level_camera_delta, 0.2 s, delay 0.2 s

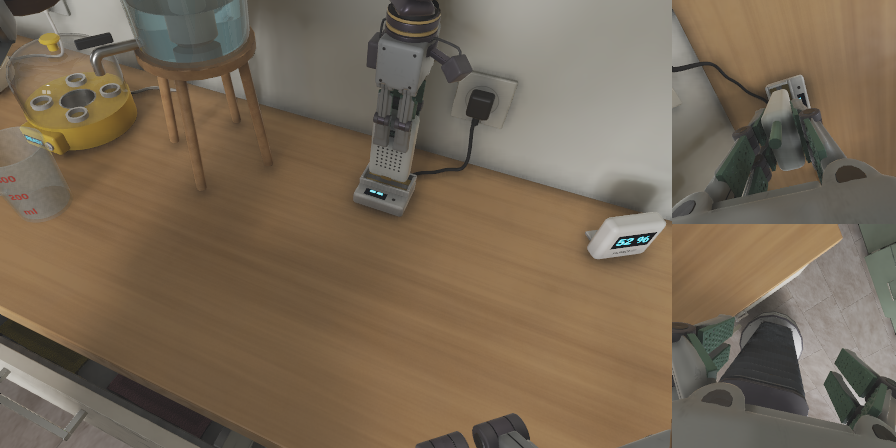R 87 281 -4, 0 100 0, 28 0 -96, 112. L 94 413 540, -1 100 -1, -41 -1 -91, 27. Camera 540, 1 76 65, 100 -1 0

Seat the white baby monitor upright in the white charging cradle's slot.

R500500500500500500500 L499509501500500499489
